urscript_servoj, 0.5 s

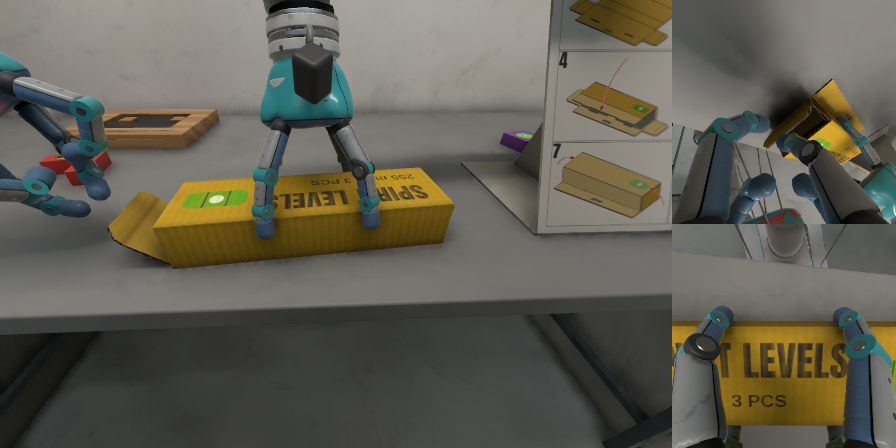R joints 89 41 -87 102 -75 75 -137, 382 -94 35, -24 6 -97, 82 54 -18, 121, tips 0 -66 125, 64 0 125, 0 69 124, -68 0 125. L joints 69 52 -64 105 -78 65 48, 427 95 67, -12 -51 -85, 97 -22 -1, 6, tips 0 0 123, 26 0 123, 0 -20 91, -19 0 91. Torso joints 374. Base. Head -21 36. Camera 159 -31 180, 75 -29 -59, -36 -93 0
servoj([1.5449, 0.7147, -1.5204, 1.7816, -1.3171, 1.3116, -2.3976]) # right
rq_move(10) # right
set_thumb([0.000, -0.066, 0.125]) # right
set_index([0.064, 0.000, 0.125]) # right
set_middle([0.000, 0.069, 0.124]) # right
set_ring([-0.068, 0.000, 0.125]) # right
servoj([1.2033, 0.9086, -1.1214, 1.8311, -1.3617, 1.1430, 0.8343]) # left
rq_move(243) # left
set_thumb([0.000, 0.000, 0.123]) # left
set_index([0.026, 0.000, 0.123]) # left
set_middle([0.000, -0.020, 0.091]) # left
set_ring([-0.019, 0.000, 0.091]) # left
set_torso([0.374])
set_base([0.000, 0.000, 0.0000])
set_head([-0.3683, 0.6361])

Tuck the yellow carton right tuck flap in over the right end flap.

servoj([1.5404, 0.7104, -1.5222, 1.7739, -1.3116, 1.3142, -2.4045]) # right
rq_move(40) # right
set_thumb([0.000, -0.038, 0.128]) # right
set_index([0.022, 0.000, 0.125]) # right
set_middle([0.000, 0.022, 0.125]) # right
set_ring([-0.022, -0.001, 0.127]) # right
servoj([1.1853, 0.8722, -1.1357, 1.8182, -1.3856, 1.1136, 0.8408]) # left
rq_move(242) # left
set_ring([-0.020, 0.000, 0.091]) # left
set_base([0.000, 0.000, 0.0003])
